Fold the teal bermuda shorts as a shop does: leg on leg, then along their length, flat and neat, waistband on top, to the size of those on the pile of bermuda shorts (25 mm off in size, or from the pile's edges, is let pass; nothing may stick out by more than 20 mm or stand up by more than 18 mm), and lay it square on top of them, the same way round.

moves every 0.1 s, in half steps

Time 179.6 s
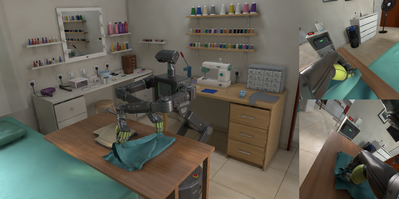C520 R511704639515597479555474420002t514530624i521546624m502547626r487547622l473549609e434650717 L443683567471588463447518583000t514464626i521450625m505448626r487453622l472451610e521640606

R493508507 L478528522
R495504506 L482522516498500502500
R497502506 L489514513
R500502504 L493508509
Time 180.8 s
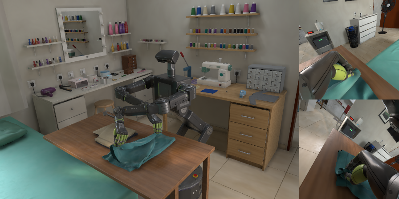C520 R510706640515597479555474421002t514530624i521546624m502547626r487547622l473549609e433651718 L439688571470587461447519583000t514464626i521450625m505448626r487453622l472451610e516643610

R500500504 L495502506
L489506509500500502500
R497502506 L487508511
R497502506 L480512514502502502500
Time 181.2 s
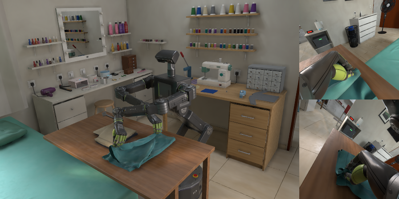C520 R510706640515597479555474421002t514530624i521546624m502547626r487547622l473549609e433651719 L437690572470587461447518583000t514464626i521450625m505448626r487453622l472451610e514645611

R497504506 L476514516
R497504506 L476518518500500502500e475508530
R495504508 L474522520500500502500
R495504508 L472522519502502504500
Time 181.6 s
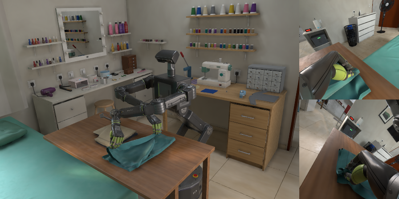C520 R509707641515597479555474421002t514530624i521546624m502547626r487547622l473549609e433651720 L431694575468587462447517583000t514464626i521450625m505448626r487453622l472451610e509647617

R497504508 L472524519
R497504506 L474522518502502502500
R497506506 L474524518502502502500
R497506506 L474524516502502504500
